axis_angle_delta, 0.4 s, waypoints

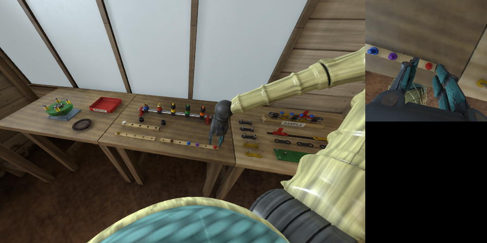R 488 -388 72, 0 1 -100, -54 -84 -1, 44. Head -22 43. Camera 126 -33 666, 67 -28 -69, -38 -93 0

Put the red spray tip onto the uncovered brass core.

position: -0.9 -0.5 -1.1; rotation: -0.82 0.57 0.04 0.4
